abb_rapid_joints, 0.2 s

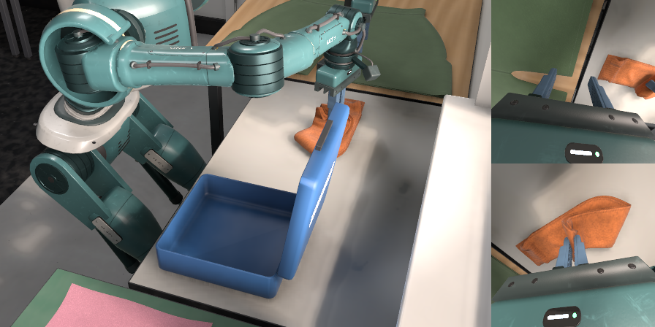R joints 97 3 -100 80 99 -82 96, 454 54 52, 0 -1 -100, -35 -94 1, 6. L joints 99 56 -92 99 96 -95 41, 469 283 113, 0 0 -100, -4 -100 0, 61. Torso joints 250. Base. Camera 601 -1065 785, -24 75 -62, 96 29 -1
T_ROB_R: MoveAbsJ [97.1,3.2,-100.1,79.7,98.6,-82.4,95.9], vmax, fine, tool0;
T_ROB_R: g_MoveTo 6.5;
T_ROB_L: MoveAbsJ [99.3,55.9,-92.2,99.1,96.2,-94.6,41.0], vmax, fine, tool0;
T_ROB_L: g_MoveTo 60.5;
Set_torso [249.8];
Set_base [0.0,0.0,0.0];

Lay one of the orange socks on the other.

T_ROB_R: MoveAbsJ [95.3,0.9,-100.6,76.5,97.6,-81.6,94.2], vmax, fine, tool0;
T_ROB_R: g_MoveTo 7.3;
Set_base [-0.2,0.0,0.0];
